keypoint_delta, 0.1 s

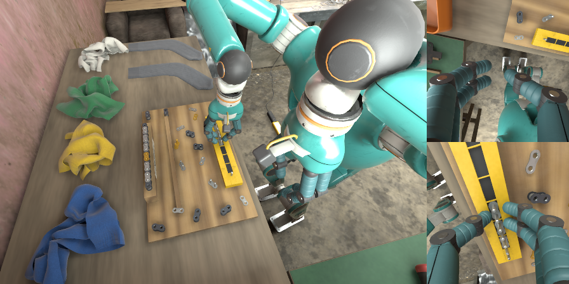R 23 502 407, -10 99 -1, -99 -10 -2, 13, tips 0 -16 145, 12 14 147, -12 14 147. L 125 326 172, 0 100 0, -38 0 93, 16, tips 0 17 145, 12 -16 147, -12 -16 147. Base. Camera 550, 0 79 61, 100 -1 0

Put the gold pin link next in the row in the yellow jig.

R499488500504500500495499500t500500500i500501500m500500500 L500500500498500504502500496t500501500i500500499m500500499
